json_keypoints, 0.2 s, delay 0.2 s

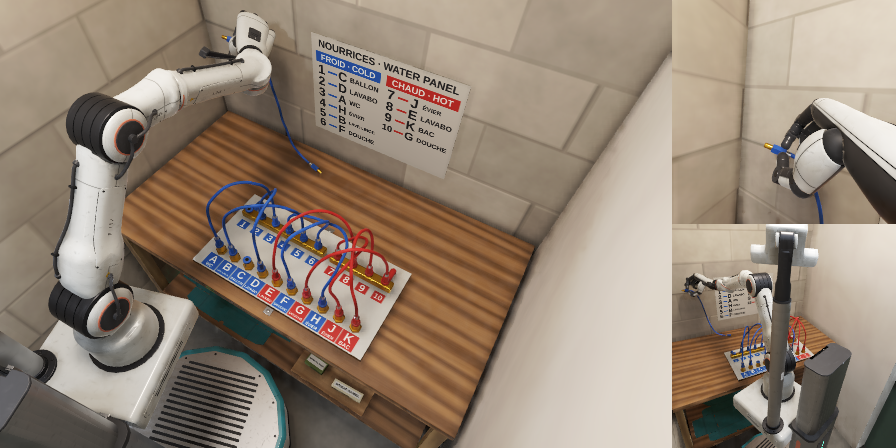R 876 3 417, 52 57 -64, 81 -9 57, 0, tips 25 51 155, 26 80 158, 9 63 90, -15 60 80, -31 60 72. Base. Camera -202 -568 1124, 58 14 -80, 24 -97 0
{"arm": {"points": [814.2, -66.2, 493.7, 868.0, 3.5, 411.5, 884.3, 1.6, 423.0], "thumb": [24.6, 51.0, 154.7], "index": [25.7, 80.2, 157.7], "middle": [9.4, 63.4, 89.9], "ring": [-14.6, 60.1, 80.0], "little": [-31.1, 59.5, 72.4]}, "base": [0.0, 0.0, 0.000]}

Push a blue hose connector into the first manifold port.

{"arm": {"points": [812.3, -35.4, 538.9, 889.1, 30.8, 474.0, 902.6, 26.0, 488.1], "thumb": [27.5, 73.2, 142.1], "index": [30.7, 57.3, 143.0], "middle": [9.4, 63.5, 89.9], "ring": [-14.8, 59.8, 80.1], "little": [-30.3, 59.2, 72.7]}, "base": [0.0, 0.1, 0.000]}
